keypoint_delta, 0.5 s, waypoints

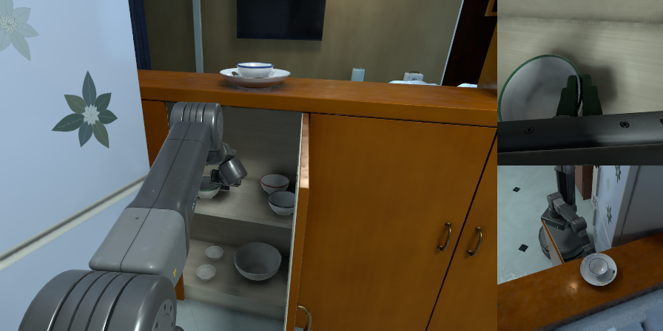R -104 573 1097, -27 58 77, 96 22 17, 5. Camera 634, 1 41 91, 100 -1 0

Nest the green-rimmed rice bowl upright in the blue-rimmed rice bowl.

R500472500505501502495499500
